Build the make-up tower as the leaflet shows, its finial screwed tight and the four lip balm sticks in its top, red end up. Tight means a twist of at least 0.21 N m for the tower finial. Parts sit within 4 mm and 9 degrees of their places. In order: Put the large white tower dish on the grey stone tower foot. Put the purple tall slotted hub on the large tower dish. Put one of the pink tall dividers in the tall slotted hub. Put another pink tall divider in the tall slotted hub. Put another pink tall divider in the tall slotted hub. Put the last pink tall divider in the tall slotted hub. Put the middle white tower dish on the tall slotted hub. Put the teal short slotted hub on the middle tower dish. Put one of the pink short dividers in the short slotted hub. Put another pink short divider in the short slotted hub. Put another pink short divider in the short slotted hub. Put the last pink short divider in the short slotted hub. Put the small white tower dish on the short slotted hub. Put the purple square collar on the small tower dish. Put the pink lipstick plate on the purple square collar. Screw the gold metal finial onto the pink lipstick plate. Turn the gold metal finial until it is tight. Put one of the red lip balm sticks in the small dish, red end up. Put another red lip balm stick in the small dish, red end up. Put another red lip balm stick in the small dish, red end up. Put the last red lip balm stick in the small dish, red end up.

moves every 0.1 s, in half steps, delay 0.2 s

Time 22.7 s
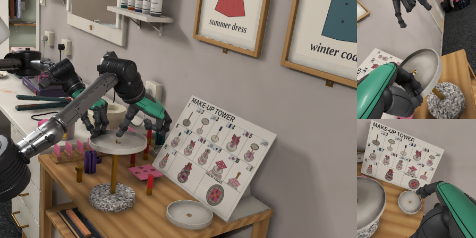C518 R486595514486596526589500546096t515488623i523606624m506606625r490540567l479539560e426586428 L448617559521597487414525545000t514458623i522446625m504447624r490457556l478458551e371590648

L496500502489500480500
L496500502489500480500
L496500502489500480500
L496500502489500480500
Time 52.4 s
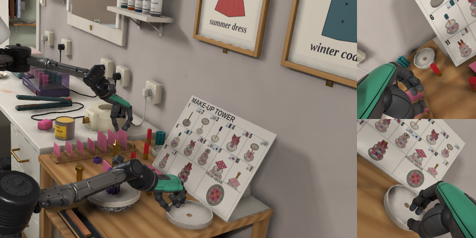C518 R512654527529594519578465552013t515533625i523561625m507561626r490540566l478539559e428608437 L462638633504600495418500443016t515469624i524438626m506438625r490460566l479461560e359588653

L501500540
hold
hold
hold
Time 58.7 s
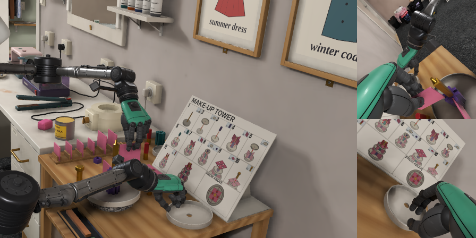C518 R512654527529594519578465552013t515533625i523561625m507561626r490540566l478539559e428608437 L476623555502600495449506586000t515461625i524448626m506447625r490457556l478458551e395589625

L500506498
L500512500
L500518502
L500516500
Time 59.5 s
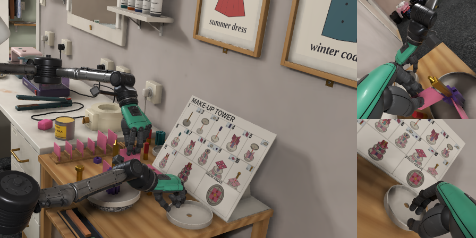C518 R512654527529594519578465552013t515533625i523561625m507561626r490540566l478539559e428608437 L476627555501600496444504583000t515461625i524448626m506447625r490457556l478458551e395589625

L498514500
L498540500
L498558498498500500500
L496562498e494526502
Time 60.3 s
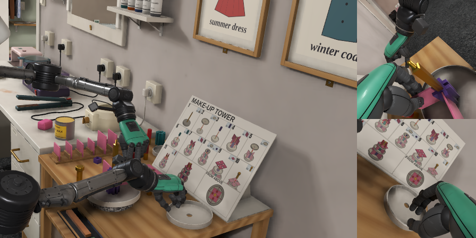C518 R512654527529594519578465552013t515533625i523561625m507561626r490540566l478539559e428608437 L475640555501600495444505583000t514461624i523448626m506447625r490457556l478458551e394595625

hold
L500500500
hold
Lt501491497i499505498m500504498
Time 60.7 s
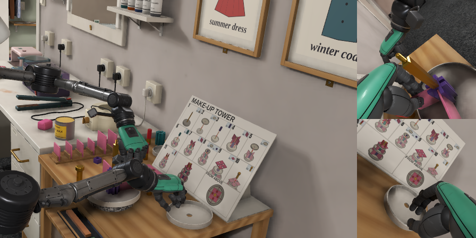C518 R512654527529594519578465552013t515533625i523561625m507561626r490540566l478539559e428608437 L475644554501600495444505583000t514461624i523448626m506447625r490457556l478458551e394597625

Lt499500500i500501500m500501500
Lt500501500i500499500m500499500
Lt500501500i500498500m500498500
Lt500501500i500498500m500497500
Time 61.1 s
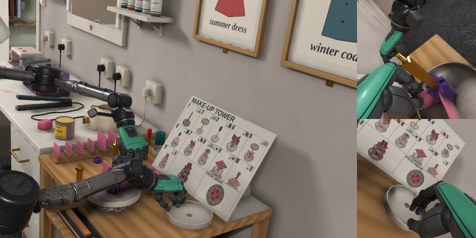C518 R512654527529594519578465552013t515533625i523561625m507561626r490540566l478539559e428608437 L475644554501600495444505583001t514463625i523448626m506446626r490457556l478458551e394597625

Lt500502500i500497500m500497500
Lt501507500i500491500m500493500r500501504l500500502
Lt501505500l500501503
Li500494500r500502507l501503504
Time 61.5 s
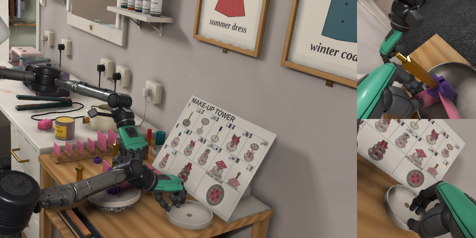C518 R512654527529594519578465552013t515533625i523561625m507561626r490540566l478539559e428608437 L475644554501600495444505583006t514465625i523445626m506443626r490457556l478458551e394597625

Ll501502505
Lr500499503l500500503
Lr500500502l500500503
L500482500r500500502
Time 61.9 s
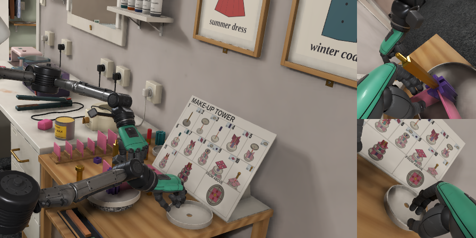C518 R512654527529594519578465552013t515533625i523561625m507561626r490540566l478539559e428608437 L475644554501600495444505583017t515469625i523437626m506437626r490459563l479461556e394597625

L500452500r500501502
L494442514502492500500l500500501
L487456538504480500500
L484478559504470500500e467472547
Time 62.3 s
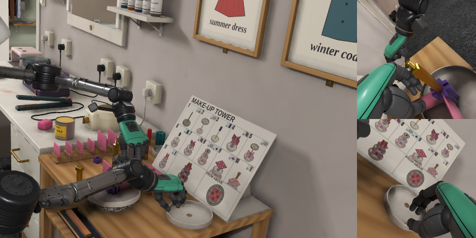C518 R512654527529594519578465552013t515533625i523561625m507561626r490540566l478539559e428608437 L475637555501600495444505583017t515469625i523437626m506437626r490459565l479461559e394595625

L482494567506466500500
L482500569506464500500
L480502569506464500500
L480504571508464502500
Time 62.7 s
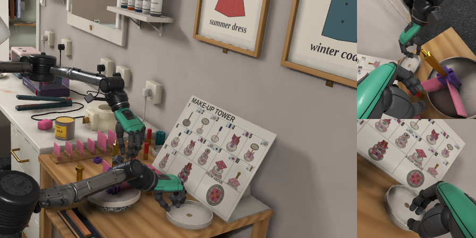C518 R512654527529594519578465553013t515533625i523561625m507561626r490540566l478539559e428608437 L472634567502600499427502568017t515469625i523437626m506437626r490459566l478461559e388590634

L480504571508464502500
L482504569508464500500
L482504569508462500500e467486525
L480504569508462502500e469486521
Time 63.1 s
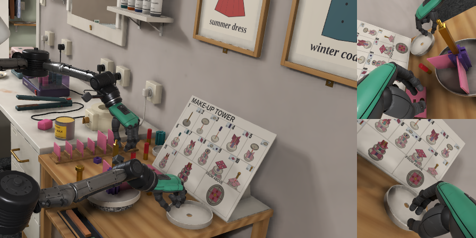C518 R512654527529594519578465552013t515533625i523561625m507561626r490540566l478539559e428608437 L468634583501600505411499546017t515469625i523437626m506437626r490459566l478461559e380588642

L482502571508464502500e471490519
L482504571508464502500e472494517
L480506571508464500500e474496515
L482502569508464500500
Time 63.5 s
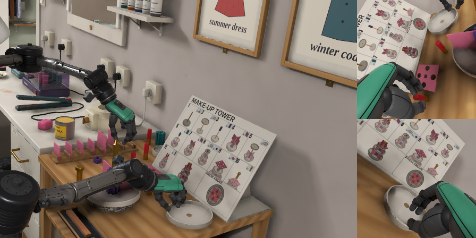C518 R512654527529594519578465552013t515533625i523561625m507561626r490540566l478539559e428608437 L464635598499599510402497520017t515469625i523437626m506437626r490459566l478461559e372585647

L482502569506464500500
L482504571506464502500
L482504571508464502500
L482504569508462500500
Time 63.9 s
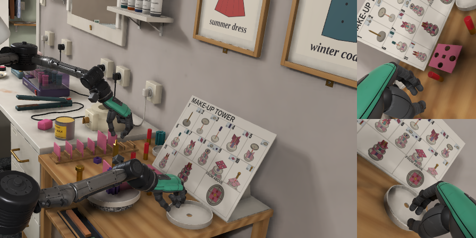C518 R512654527529594519578465552013t515533625i523561625m507561626r490540566l478539559e428608437 L460636613496599514400497492017t515469625i523437626m506437626r490459566l478461559e366585650

L482504569508462500500e486494506
L480504569508464502500
L482502571508464502500
L484504565508466500500
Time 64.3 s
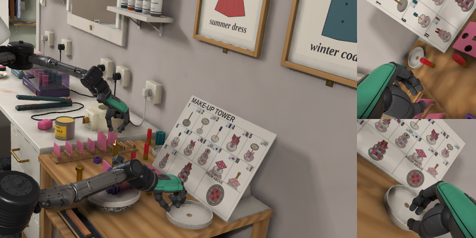C518 R512655527529594519578465553013t515533625i523561625m507561626r490540566l478539559e428608437 L457637628491598518406498465017t515469625i523437626m506437626r490459566l478461559e363585652

L488504552506472500500
L491502534504482500500
hold
L498498502
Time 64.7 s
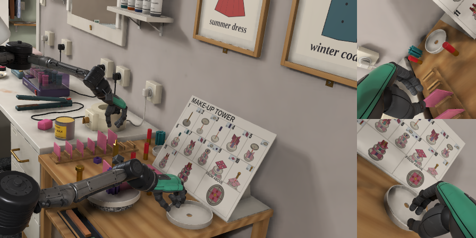C518 R512654527529594519578465552013t515533625i523561625m507561626r490540566l478539559e428608437 L453638641486597519417499444017t515469625i523437626m506437626r490459566l478461559e361585653

hold
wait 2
L500516500
L500532500
L500538500
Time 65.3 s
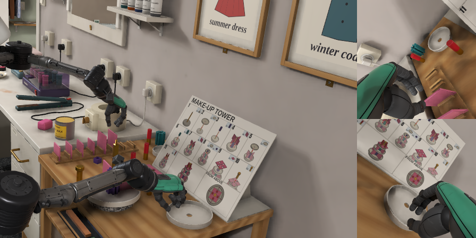C518 R512654527529594519578465552013t515533625i523561625m507561626r490540566l478539559e428608437 L453638642486597520418500443017t515469625i523437626m506437626r490459566l478461559e361585653

L500534500e504506498
L500530500
L500526500500500500500
L500518498
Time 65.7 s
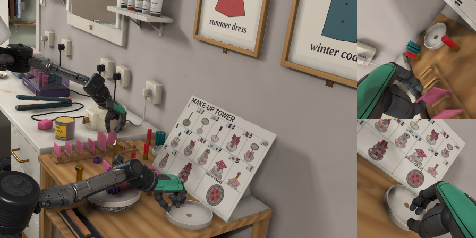C518 R512654527529594519578465552013t515533625i523561625m507561626r490540566l478539559e428608437 L453646642486597520418500443017t515469625i523437626m506437626r490459566l478461559e361587653

hold
L500500500
hold
hold
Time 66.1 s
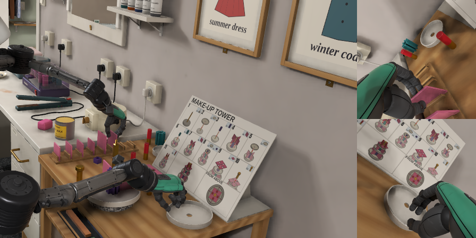C518 R512654527529594519578465552013t515533625i523561625m507561626r490540566l478539559e428608437 L453649642486597520418500443017t515469625i523437626m506437626r490459566l478461559e362588652

hold
Lt500494500i500507500m500506500
hold
Lt500493499i500507499m500506499
Lt500494499i500507499m500506499
Lt500495500i500506500m500505500
Lt500501500i500501500m500505500
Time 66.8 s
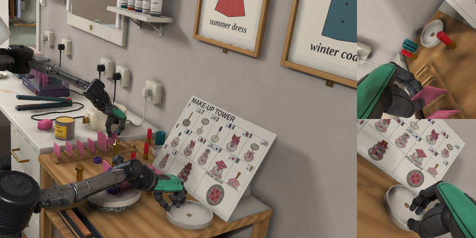C518 R512654527529594519578465552013t515533625i523561625m507561626r490540566l478539559e428608437 L453649642486597520418500443005t515464625i523444626m506443625r490459566l478461559e362588652

Lt501496498i499502498m500501499
Lt502488495i498505496m500503497r500500498l501500498
Lt502481493i498507496m499504496r500500497
Lm499506497l501500497
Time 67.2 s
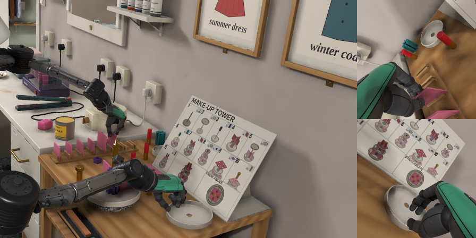C518 R512654527529594519578465552013t515533625i523561625m507561626r490540566l478539559e428608437 L453649642486597520418500443002t515464625i523447626m506447626r490459566l478461559e362588652

L498486500t502485494i499508497r500500497
L500462498i498509497m500507497r500500497l501500498
L506446486500506500500i498509496l500500498
L511444468500518500500r500500497l500500498
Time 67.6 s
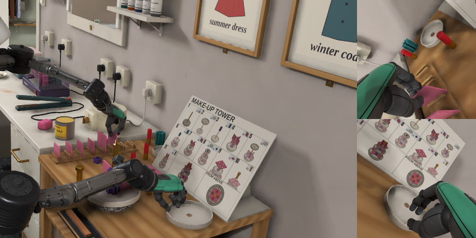C518 R512654527529594519578465552013t515533625i523561625m507561626r490540566l478539559e428608437 L453649642486597520418500443000t515460624i523446625m506446625r490460562l479461556e361588653

L519446451500528500500
L522448439500534500500r500499497l500499498e516478494
L524450435500536498500e516476494
L524450433500536498500
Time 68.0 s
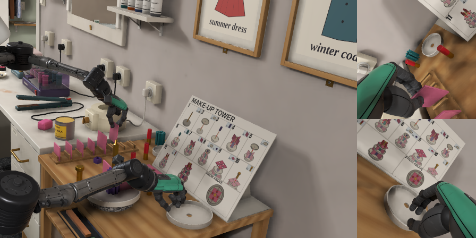C518 R512654527529594519578465552013t515533625i523561625m507561626r490540566l478539559e428608437 L455637636489597521411500453000t515460623i523447625m507446625r490460559l479461554e362585652

L522454433498536498500t502486495r499499498l500499499
L518456433498536498500
L512464430500536498500
L508470428500536498500
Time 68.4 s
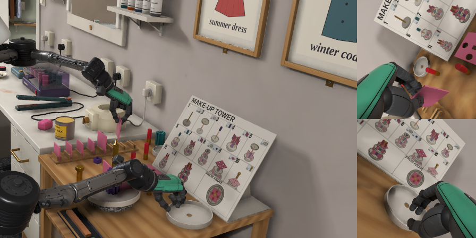C518 R512654527529594519578465552013t515533625i523561625m507561626r490540566l478539559e428609437 L461627622496597524402501479000t515460623i523447625m507446625r490459557l479460552e366581651

L504476424498536500500e514490492
L498482424498536500500e514490492
L494488420500536498500e514494492
L488498418500536498500e516504492
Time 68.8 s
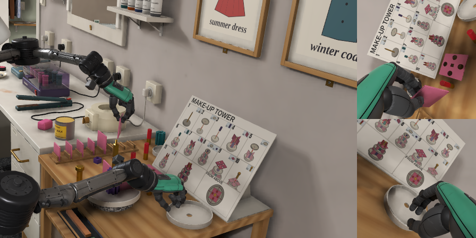C518 R512654527529594519578465552013t515533625i523561625m507561626r490540566l478539559e428608437 L463620606503597523400501506000t515460624i523447625m507446625r490458556l478459551e369579649

L487498416498536498500e516502492
L483502416498536498500e518502489
L483502416500536498500e520502487
L483504416498536500500e524506485
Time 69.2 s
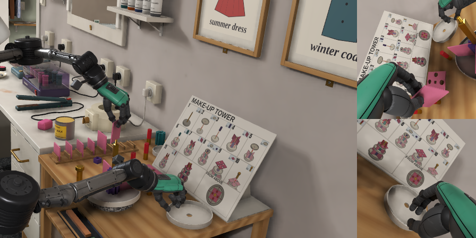C518 R512655527529594519578465553013t515533625i523561625m507561626r490540566l478539559e428608437 L461619589510597521405503532000t515460624i523447625m507446625r490458556l478459551e373579647

Re502494500 L483504416498536500500e526504483
L483504416500536498500e527506481
L483502416500538498500e529502477
L483504416498536500500t501486495i499508497m499508496r500499500l500499499e529506477
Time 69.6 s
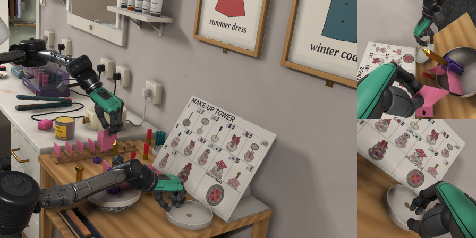C518 R512655527529594519578465552013t515533625i523561625m507561626r490540566l478539559e428608437 L457620571516597517417504556000t515460624i523447625m507446625r490458556l478459551e378579643

L484502418498536498500e531504471
L484502418498536498500
L492506434498530498500
L509516462500520500500
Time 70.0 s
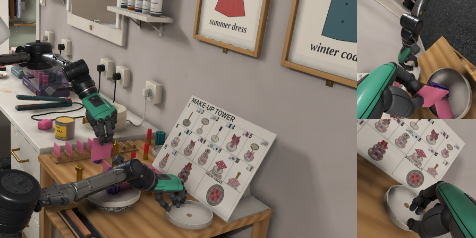C518 R512654527529594519578465552013t515533625i523561625m507561626r490540566l478539559e429608437 L454620553521597512436505576000t515460624i524447625m507446625r490458556l478458551e384580638

L514518486500512500500
L508508498
hold
L500498500
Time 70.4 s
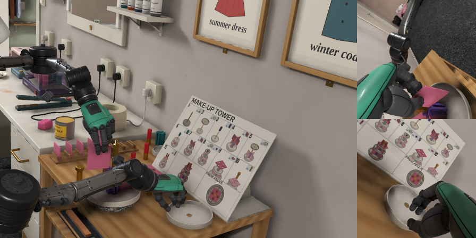C518 R512655527529594519578465552013t515533625i523561625m507561626r490540566l478539559e429608437 L454623543523597508449505586000t515461624i524447625m507446625r490457556l478458551e389582633

hold
L500502500500498496500
L500502502500494492500
L498504500502492492500
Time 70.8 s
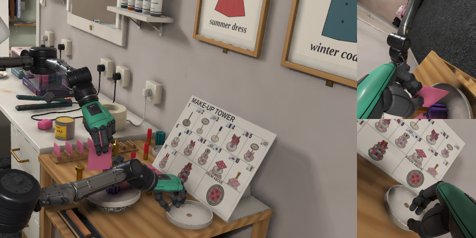C518 R512654527529594519578465552013t515533625i523561625m507561626r490540566l478539559e429607437 L455623543524597508450505586000t515461624i524447625m507446625r490457556l478458551e389582633

L498506500
L498512500
L500518500
L500516500
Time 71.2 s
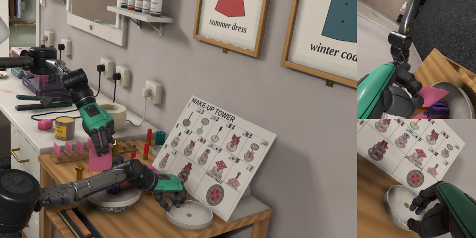C518 R512654527529594519578465552013t515533625i523561625m507561626r490540566l478539559e429607437 L455624543528596509447507584000t515461624i524447625m507446625r490457556l478458551e389583634

L500508500500500498500
hold
hold
hold
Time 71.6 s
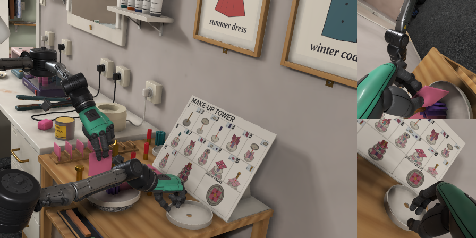C518 R512654527529594519578465552013t515533625i523561625m507561626r490540566l478539559e429607437 L455627543528595509447508584000t515461624i524447625m507446625r490457556l478458551e389584634

L500526500
L502552502e500520500
L504564502e500524498
L504560502
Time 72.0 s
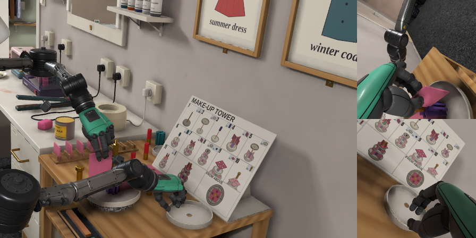C518 R512654527529594519578465552013t515533625i523561625m507561626r490540566l478539559e429607437 L455629543529595509447508584000t515461624i524447625m507446625r490457556l478458551e389585634

L502548500
L500534500
L500516500
hold
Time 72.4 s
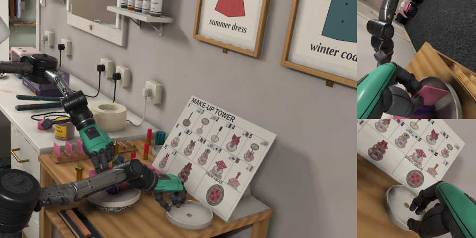C518 R512654527529594519578465552013t515533625i523561625m507561626r490540566l478539559e428607437 L456642543528596509447508584000t515461624i524447625m507446625r490457556l478458551e389591633

Lt502486495
hold
R498496498 Lt502489496i498506498m499506497
R494474486500500506500 Lt500496499i499502499m500502499
R487448470502502512500 Lt500501500i500499500m500499500
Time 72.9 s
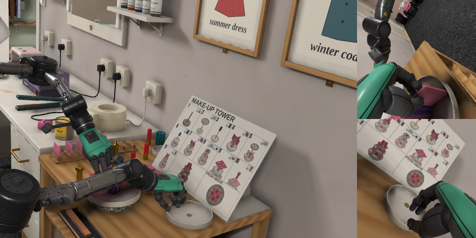C518 R512654527529594519578465553013t515533625i523561625m507561626r490540566l478539559e428607437 L456644543528595509447508584000t515461624i524447625m507446625r490457556l478458551e388592633

R483426458502502516500 Lt500501500m500499500
R479416453503502518500 Lt500502500i500498500m500498500
R477410451503502520500 Lt500502500i500498500m500498500
R476412449503502522500 Lt500506500i500493500m500494500r500501501l500501501
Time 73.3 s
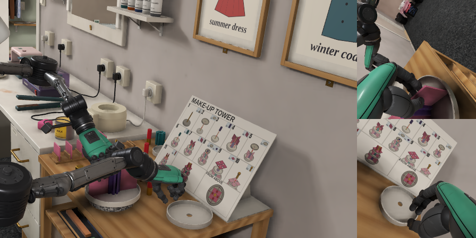C518 R509643520521596520581471551013t515533625i523561625m507561626r490540566l478539559e427601432 L456644543528595509447508584003t515462624i524445625m507445625r490457556l478458551e388592633

R478410449503502522500 L500500500r500501504
R477410451503502520500 L500494500l501502505
R477410451503502520500 L500468500m500498500r500501507l501501503
R476412449503502522500 L496440504500498500500r500501505l501501506
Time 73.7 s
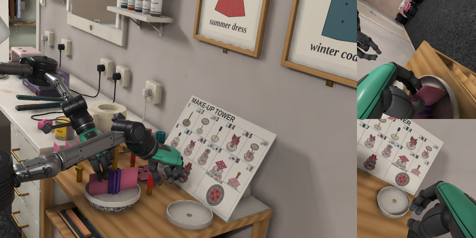C518 R503624509508597522586482548013t515533625i523561625m507561626r490540566l478539559e422592426 L456644543528595509447508584014t515468624i524439625m507439625r490458558l478459552e388592633

R478412449503502522500 L487430520500488502500r500501505
R479414451503502520500 L475436541498476502500r500500502l500501504e475464529
R481426459503500518500 L466446553498466502500r500500502l500500502
R485442468502500514500 L462454559500462502500l500500501
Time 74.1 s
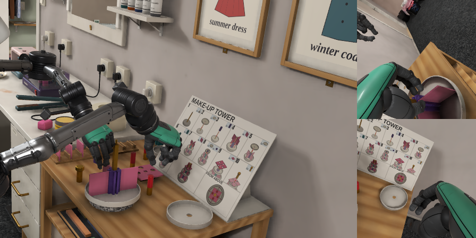C518 R498605499494597525588494546013t515533625i523561625m507561626r490540566l478539559e419586423 L454632546527596511442507581016t515469624i524438625m507438625r490460565l479461558e387588635

R493468482500500508500 L464458563500462502500
R498490494 L466464565500462504500
L472472567500462504500
L476480569500462504500e463482523
